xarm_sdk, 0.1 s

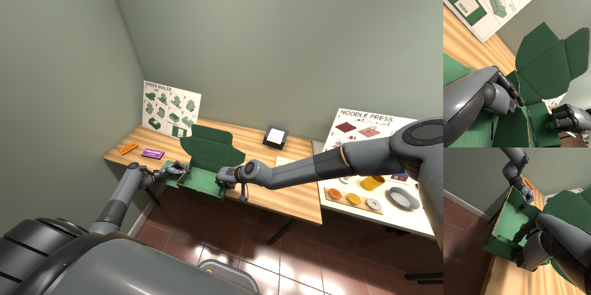R 438 110 861, 9 3 -100, 20 98 5, 1, tips 16 34 121, 25 59 122, 6 45 64, -14 42 56. L 459 301 859, 3 -100 2, -99 -3 16, 0, tips 12 -49 120, 23 -41 122, 6 -45 64, -14 -43 57. Head 18 47. Camera 123 25 1457, 65 21 -73, 31 -95 0
right.set_servo_cartesian([437.9, 109.8, 860.7, 177.2, 4.6, 168.3])
right.set_gripper_position(12)
right.move_thumb(16.0, 34.3, 121.3)
right.move_index(24.7, 59.5, 122.2)
right.move_middle(5.6, 44.9, 63.6)
right.move_ring(-13.5, 42.5, 56.4)
left.set_servo_cartesian([458.7, 300.9, 858.7, 82.3, -80.5, 9.6])
left.set_gripper_position(0)
left.move_thumb(12.0, -48.6, 120.4)
left.move_index(23.0, -41.4, 121.5)
left.move_middle(5.6, -45.2, 64.3)
left.move_ring(-13.6, -43.1, 56.5)
head.move(17.9, 47.0)

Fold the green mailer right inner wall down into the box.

right.set_servo_cartesian([437.2, 104.7, 843.6, 178.5, 4.6, 168.9])
right.set_gripper_position(0)
right.move_thumb(19.2, 54.3, 113.4)
right.move_index(22.7, 38.1, 112.5)
right.move_middle(5.6, 44.4, 64.0)
right.move_ring(-13.4, 42.4, 56.5)
left.set_servo_cartesian([460.3, 300.6, 858.0, 82.5, -80.4, 9.3])
left.move_thumb(17.1, -42.6, 123.4)
left.move_index(24.0, -49.5, 124.5)
left.move_middle(5.6, -44.2, 67.3)
left.move_ring(-13.6, -41.6, 60.0)
